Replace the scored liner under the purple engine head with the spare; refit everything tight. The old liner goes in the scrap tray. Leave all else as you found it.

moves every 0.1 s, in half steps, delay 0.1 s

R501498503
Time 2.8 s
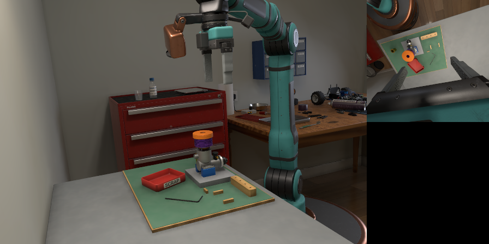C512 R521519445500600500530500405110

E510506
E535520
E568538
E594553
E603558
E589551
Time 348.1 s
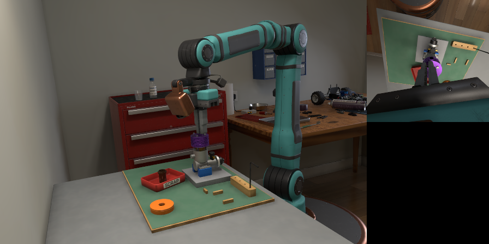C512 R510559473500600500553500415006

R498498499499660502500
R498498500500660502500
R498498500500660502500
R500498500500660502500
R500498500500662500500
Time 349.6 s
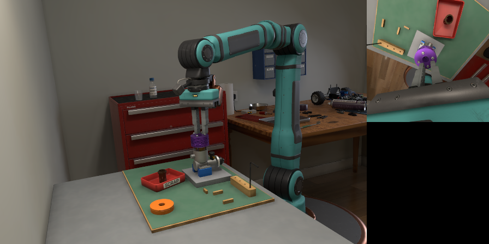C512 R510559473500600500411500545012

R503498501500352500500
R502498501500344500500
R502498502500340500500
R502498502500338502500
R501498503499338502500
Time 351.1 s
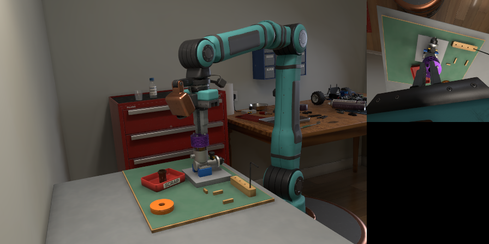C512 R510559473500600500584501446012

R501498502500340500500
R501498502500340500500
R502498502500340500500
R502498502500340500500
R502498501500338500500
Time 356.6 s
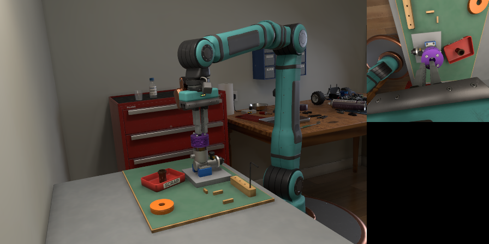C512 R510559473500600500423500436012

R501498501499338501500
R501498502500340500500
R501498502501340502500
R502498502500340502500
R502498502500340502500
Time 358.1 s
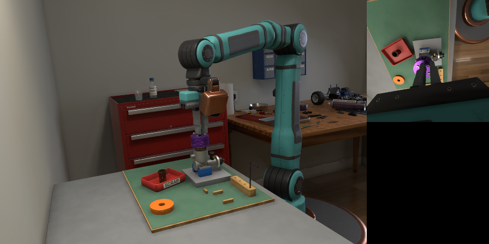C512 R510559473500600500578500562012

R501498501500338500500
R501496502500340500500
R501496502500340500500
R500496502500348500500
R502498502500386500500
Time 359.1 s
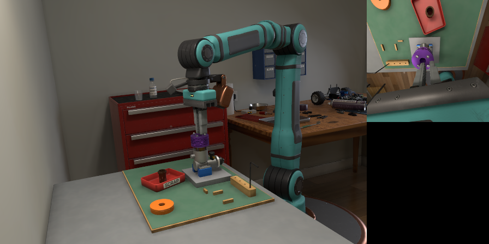C512 R510559473500600500448500585012

hold
R502498501499548502489
R502498501499594502500
R502498501500634500500
R502498501498650499500
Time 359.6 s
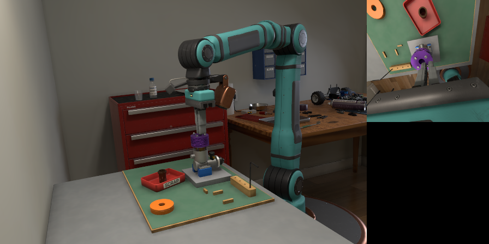C512 R510559473500600500479500598006

R502498500498658500500
R502498500498660500500
R502498500498660500500
R502498499498660501500
R502498499498660501500
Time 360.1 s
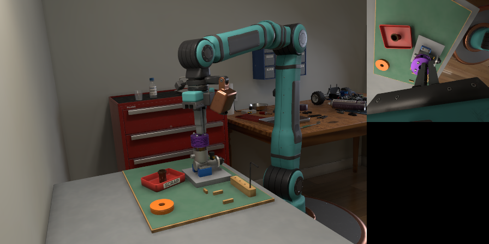C512 R510559473500600500573500568006

R501498499497662500500
R503498499497662501500
R503498499498662499500
R502498500498660500500
R502498500500660500500
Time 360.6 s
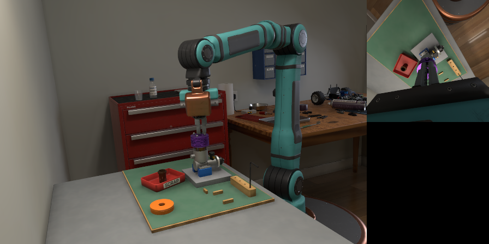C512 R510559473500600500596500471006

R500498500500660500500
R500498500500660500500
R500498500500660500500
R500498500499660502500
R500498500499660502500
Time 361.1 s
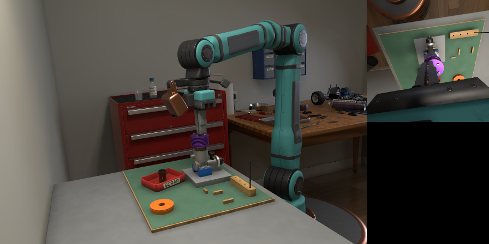C512 R510559473501600500524500403006

R500498500500662502500
R500498500500662500500
R500498500500662500500
R500496500500660500500
R500496500500660500500
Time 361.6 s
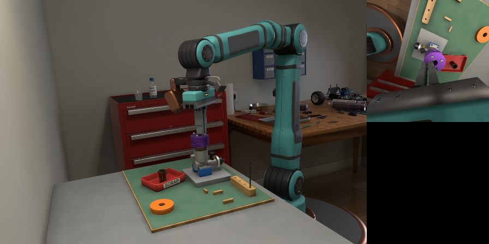C512 R510559473500600500428500431006

R501496501500660500500
R502496501500660500500
R502496501500660500500
R502496502500654500500
R502496502500614500500
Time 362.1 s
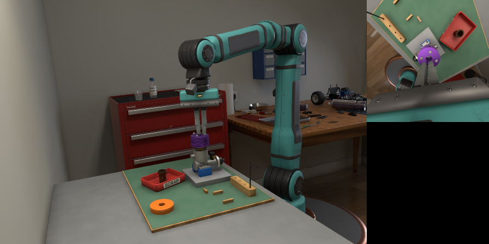C512 R510559473500600500403500526006

R501496502499562498510
R501496502499484498506
R501498502500420500500
R501500502500374500500
R503498501500352500500
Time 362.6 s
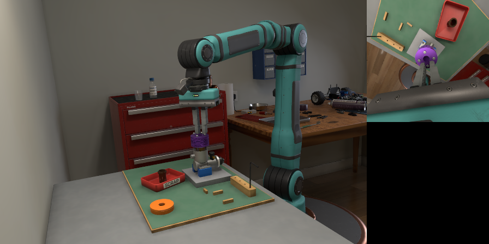C512 R510559473500600500403500522012

R502498502500344500500
R502498500500340500500
R502498500500340502500
R502498501499338502500
R502498501499340502500
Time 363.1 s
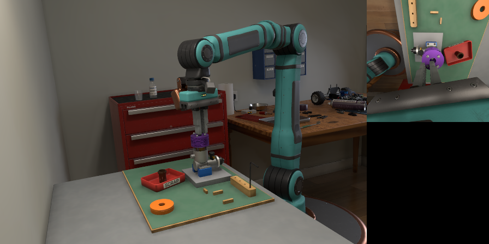C512 R510559473500600500430500428012

R501498501500340500500
R501498502500340500500
R501498502500340500500
R502498502500338500500
R502498502500338500500
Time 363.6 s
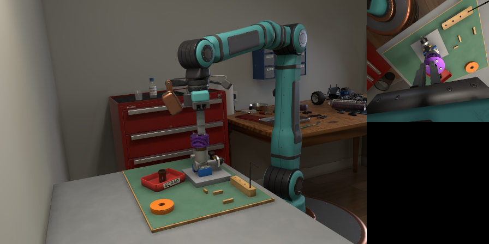C512 R510559473500600500526500404012

R501498502500338500500
R501498503500340500500
R502498501499340502500
R501496502498340501500
R501496502500340500500
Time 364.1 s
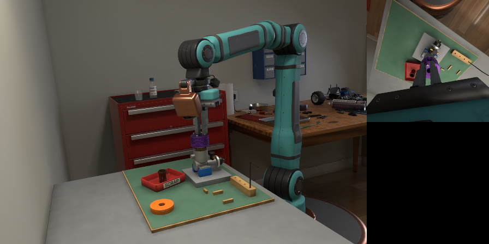C512 R510559473500600500597500474012

R501496502500340500500
R502498502500340500500
R502498502500340500500
R501498503500340500500
R502498501500338500500
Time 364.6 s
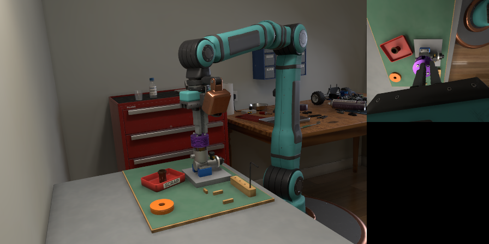C512 R510559473499600500578501562012

R501498501500338500500
R503498501500338500500
R501498502502340499500
R502498502502348500500
R502498502502386500500
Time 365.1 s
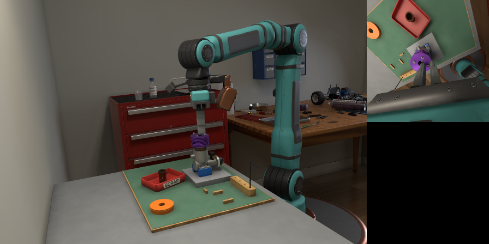C512 R510559473500600500476500597012

R502498500
hold
hold
R502498501499496502500
hold
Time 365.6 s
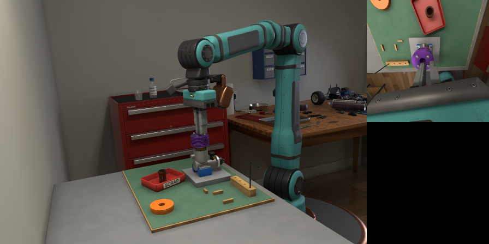C512 R510559473500600500448500586012

hold
R501498503500500500500
R501498503500508500489
R501498503500546500500
R502498501500592500500
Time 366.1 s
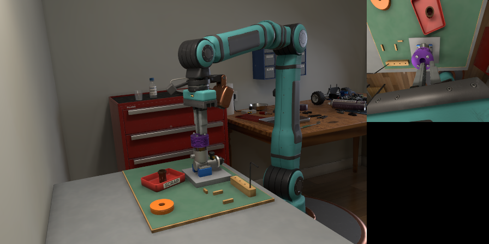C512 R510559473500600500449500586012

R502498501500630500500
R502498501498650499500
R502498502498656500500
R502496500498658500500
R502496500498660500500
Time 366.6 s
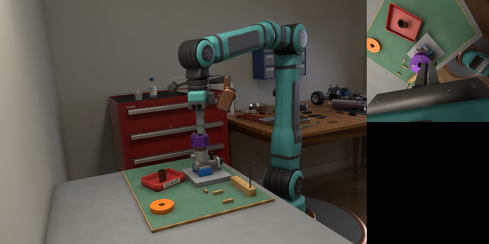C512 R510559473500600500539500592006

R502496499498660501500
R503496500498660501500
R503496500497660500500
R502496501498662499500
R502496501498662499500
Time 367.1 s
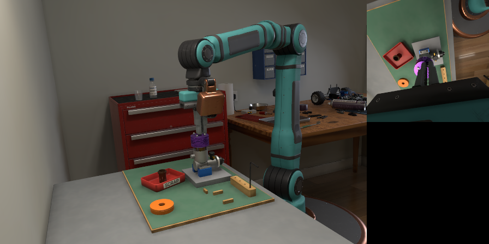C512 R510559473500600500599500513006

R502496500500662500500
R502496500500660500500
R500496500500660500500
R500496500500660500500
R500496500500660500500
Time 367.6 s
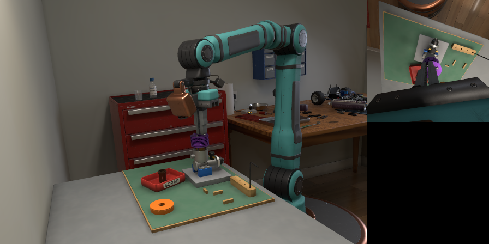C512 R510559473500600500561500421006

R500496500500660500500
R500496500500660500500
R500496500500662500500
R500496500500662500500
R500496500500662500500
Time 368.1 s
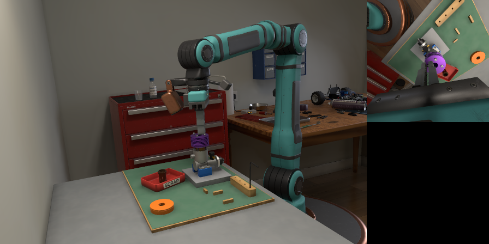C512 R510559473500600499462500407006

R500496500500660500500
R501496502500660500500
R501496501500660500500
R502496501500660500500
R502496501500660500500
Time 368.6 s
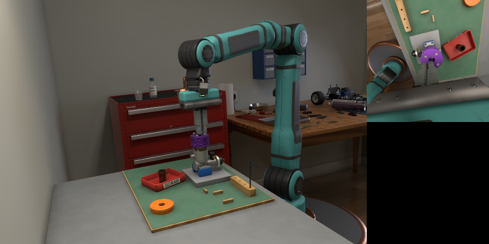C512 R510559473500600499401500485006

R502496500500654498500
R502496502500616498500
hold
hold
R501496502
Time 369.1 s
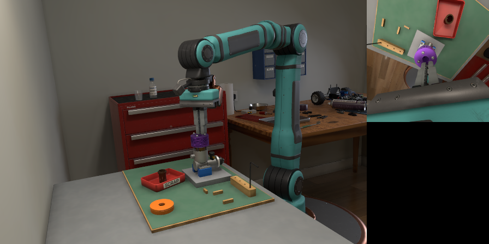C512 R510559473500600500415500553006

hold
hold
R501496502500500500510
R501496502500500500506
hold
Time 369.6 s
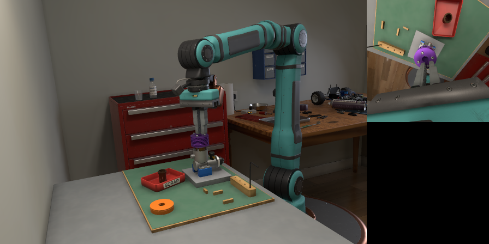C512 R510559473500600500416500554012

hold
R503496501
R503478501500494500500
R501462502500484500500
R500456500500450500500
R498462501500414500500
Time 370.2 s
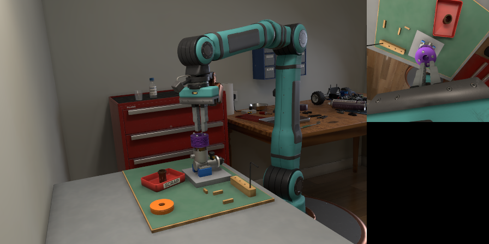C512 R510555473500600500412500547012

R497474499500382500500
R497484499501366502500
R496488501500360502500
R496492500500356502500
R496494499500356500500
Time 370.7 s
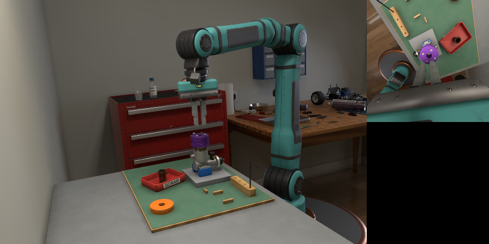C512 R509552473500600500405500468012

R496496499500356500500
R496498500500356500500
R497498500500356500500
R497498500498356501500
R497498499498356501500
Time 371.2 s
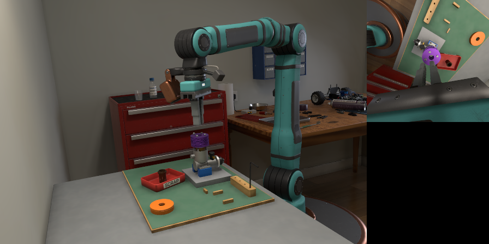C512 R508552472500600500470500405012

R496498499498356501500
R496500500500356500500
R496500500500356500500
R498500501500356500500
R497500501500356500500
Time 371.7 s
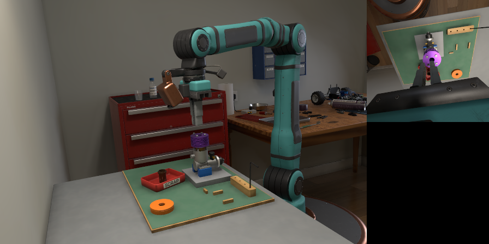C512 R507552472500600500559500419012

R497500500500356500500
R497502500500356500500
R496502500500356500500
R496502500498356501500
R496500501498356500500
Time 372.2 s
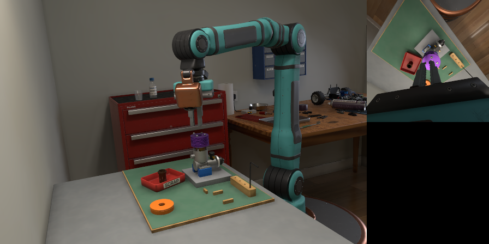C512 R506553472500600500600500499012

R496500500500356500500
R496500499500356500500
R496502499500356500500
R497502501500356500500
R497502500500356500500
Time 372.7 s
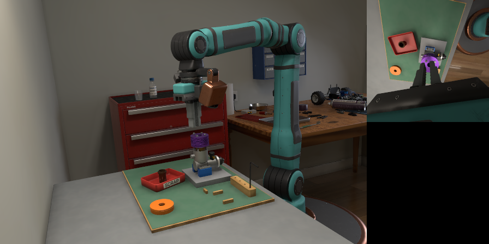C512 R505553471500600500560500580012

R497502500500356500500
R496502500500356500500
R496502499500362500500
R498500500500380502500
R498500500500406502500
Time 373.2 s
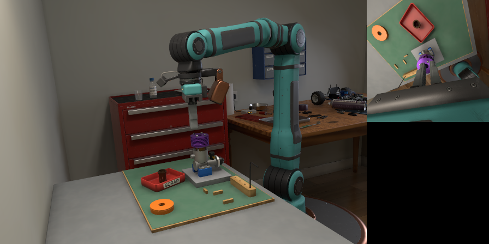C512 R504554471500600500474500597012

R500500500500440500500
R501498503500468500500
R501498503
hold
R502498501
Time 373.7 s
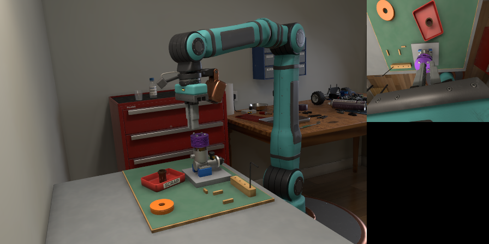C512 R504554471500600500450500587012

hold
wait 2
R502508501
R501518503
R501524503
R501526503
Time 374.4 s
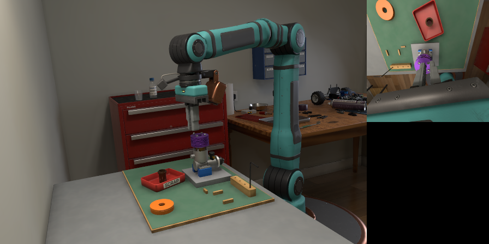C512 R504556471500600500450500587012

R502518501
hold
hold
hold
R501498503500500500489
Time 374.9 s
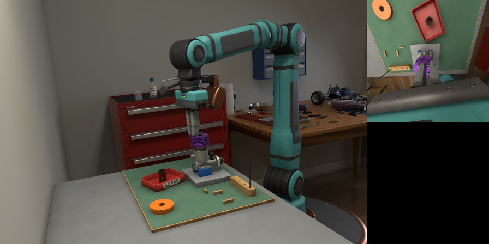C512 R504559471500600500450500587012

hold
hold
R502498501
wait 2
R502498501500546500500
R502498501500592500500
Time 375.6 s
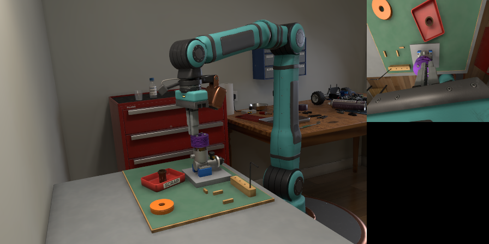C512 R504559471500600500452500588006

R502498501500632500500
R502498501500650500500
R502498500500656500500
R502498500500660500500
R502498500498660500500
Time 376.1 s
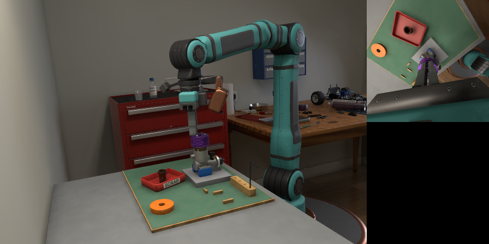C512 R504559471500600500541500591006

R502498499498660501500
R502498499498660501500
R501498499499660501500
R501498498499662502500
R501498498499662502500
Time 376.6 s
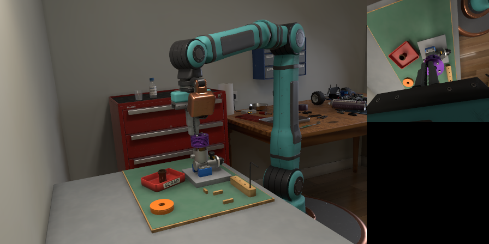C512 R504559471500600501599500511006

R500498498498662502500
R500498498498660502500
R499498498499660503500
R500498500498660501500
R500498500499660501500
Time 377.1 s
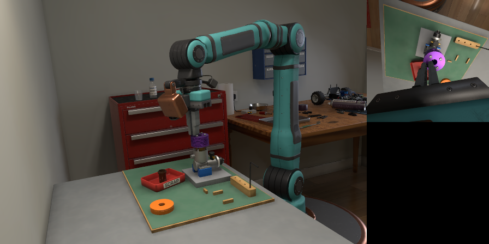C512 R504559471500600501559500420006

R500498500499660502500
R500498500499660502500
R500498500500660502500
R500498500500662502500
R500498500500662500500
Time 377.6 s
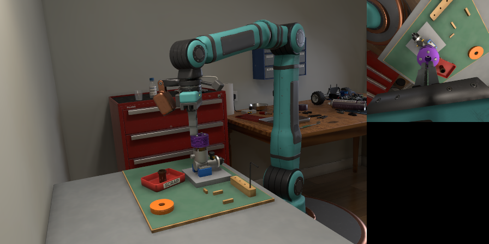C512 R504559471500600500461500408006

R500498500500662500500
R500498500500660500500
R500498500500660500500
R500498500500660500500
R499498502500660500500
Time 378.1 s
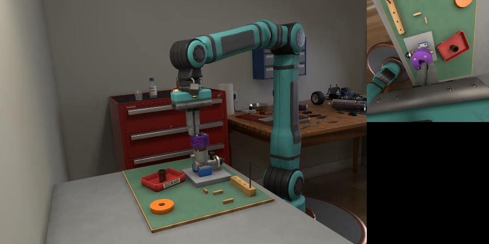C512 R504559471500600500401500487006

R500498502500652500500
R500498502500614500500
R501498502500562500510
R501498502500486500506
R501498502500420500500
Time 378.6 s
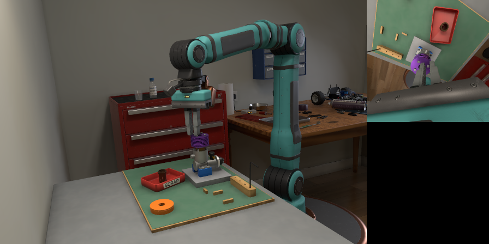C512 R504559471500600500414500550012

R503498501500374500500
R503498501500352500500
R502498501500344500500
R502498502500340500500
R502498502500340500500
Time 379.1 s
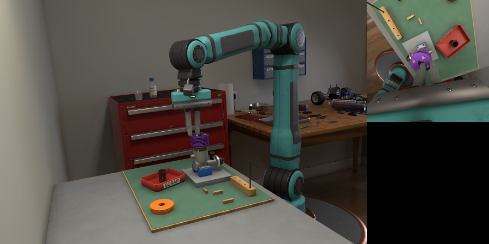C512 R504559471500600500406500465012

R501498503500338500500
R502498501499340502500
R501496501499338501500
R501496502498340501500
R501496502500340500500
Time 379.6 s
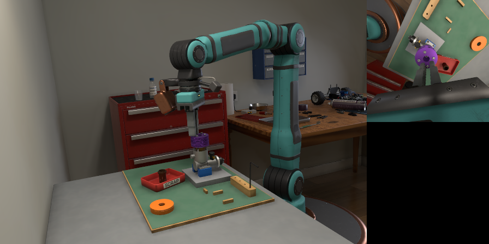C512 R504559471500600500483500401012

R500498502500340500500
R502498502500340500500
R501498502500338500500
R502498501500338500500
R502498501500340500500
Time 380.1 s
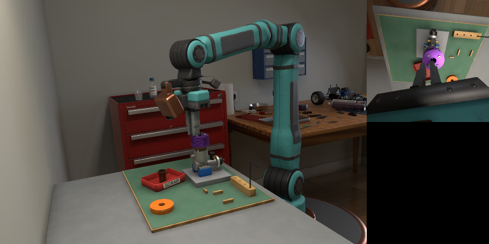C512 R504559471500600500570500428012

R501498502500340500500
R501498502500340500500
R501498502500340500500
R502498502500340500500
R502498502500340500500
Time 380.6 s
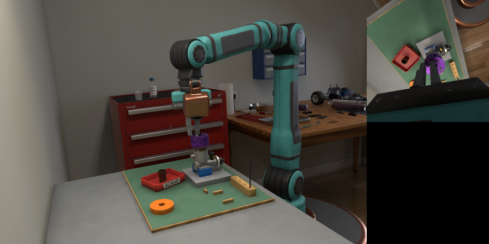C512 R504559471500600500594500534012

R501498503500338500500
R502498501500338500500
R501498501500338500500
R501498502502340499500
R501498502502340499500
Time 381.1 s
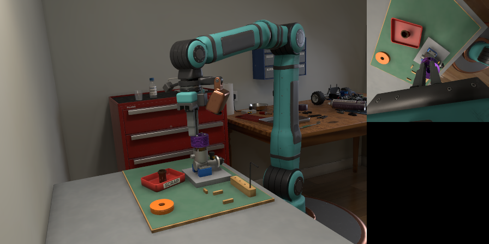C512 R504559471500600500518500598012

R502498502502348500500
R502498502500386500500
R502496500500430500500
hold
hold
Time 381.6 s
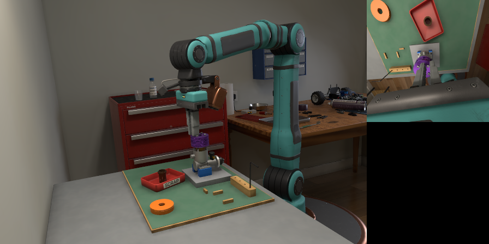C512 R504559471500600500450500587012

hold
hold
hold
R501498503500548500489
R501498503500594500500
R501498503500634500500
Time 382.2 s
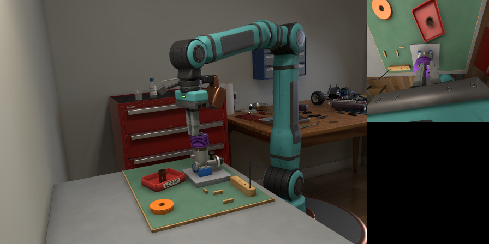C512 R504559471500600500457500590006

R502498501500652500500
R502498500498658500500
R502498500498660500500
R502498500498660500500
R502498499498660501500
